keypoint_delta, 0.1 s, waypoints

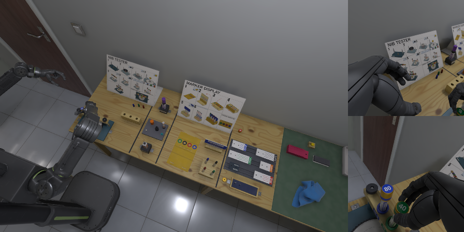R -582 1198 634, -38 93 -2, -15 -4 99, 18, tips 12 22 105, 20 52 105, 5 53 106, -8 35 50, -18 34 45. L -712 1032 748, 52 76 -38, -58 0 -81, 41, tips 13 -13 105, 20 -66 106, 5 -66 105, -9 -34 55, -18 -32 50. Base. Camera 1382, 0 90 44, 100 0 0

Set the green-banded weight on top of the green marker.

R500506499497499516502500486t501508498i500497499m500497499r500500500l500501499 L500500500498500497503500504t500501500i500500500m500500500r500500500l500500500 B500500500
